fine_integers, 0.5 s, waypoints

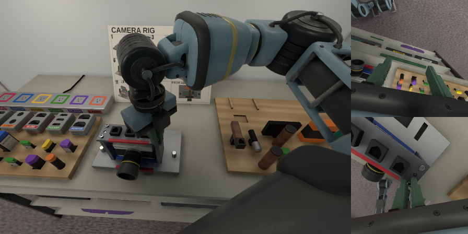R 426 -94 146, -2 -2 -100, 30 -95 2, 8. L 367 271 270, 0 0 -100, 42 91 0, 70. Base. Head -27 47. Camera 200 -36 466, 61 -31 -73, -45 -89 0
42612,-9426,14557,30845,4772,-435,823,36742,27111,26963,-6815,-30645,-29,6973,0,0,0,-4650,8122

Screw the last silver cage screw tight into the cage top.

42736,-9227,14558,28382,-13148,-479,50,36746,27151,26976,-6811,-30647,-21,6973,24,17,1,-4658,8124
